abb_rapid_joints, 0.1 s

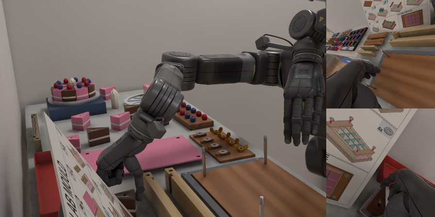R joints 107 10 -96 60 63 -84 82, 688 -85 906, -1 0 -100, 86 -51 -1, 42, tips 15 9 125, 15 87 125, 6 44 68, -10 40 60, -21 40 54. L joints 144 28 -98 131 100 -98 127, 356 101 1014, 0 0 -100, -87 -50 0, 96, tips 15 12 123, 21 -106 124, 4 -106 125, -13 -107 122, -28 -104 102. Torso joints 187. Base. Camera 1089 675 1337, -55 -79 -28, -81 59 -7
T_ROB_R: MoveAbsJ [106.7,10.2,-96.0,60.1,62.5,-84.3,82.4], vmax, fine, tool0;
T_ROB_R: g_MoveTo 41.7;
T_ROB_R: Set_thumb [15.4,8.7,124.7];
T_ROB_R: Set_index [14.7,87.1,125.4];
T_ROB_R: Set_middle [6.2,43.5,67.6];
T_ROB_R: Set_ring [-9.9,40.0,60.1];
T_ROB_R: Set_little [-21.1,39.6,54.2];
T_ROB_L: MoveAbsJ [144.3,27.7,-98.0,131.0,100.3,-98.4,126.9], vmax, fine, tool0;
T_ROB_L: g_MoveTo 96.0;
T_ROB_L: Set_thumb [15.1,12.0,123.1];
T_ROB_L: Set_index [21.1,-105.7,124.2];
T_ROB_L: Set_middle [4.0,-106.2,125.3];
T_ROB_L: Set_ring [-12.5,-106.9,121.5];
T_ROB_L: Set_little [-28.1,-104.4,102.2];
Set_torso [187.1];
Set_base [0.0,0.0,0.0];

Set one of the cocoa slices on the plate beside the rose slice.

T_ROB_R: MoveAbsJ [107.3,10.1,-95.6,59.9,62.8,-84.8,81.9], vmax, fine, tool0;
T_ROB_R: g_MoveTo 27.1;
T_ROB_R: Set_thumb [16.2,21.1,124.3];
T_ROB_R: Set_index [15.3,73.9,125.3];
T_ROB_R: Set_middle [6.2,43.5,64.6];
T_ROB_R: Set_ring [-9.9,41.0,57.1];
T_ROB_R: Set_little [-21.1,40.6,52.2];
Set_base [-0.2,-0.1,0.0];
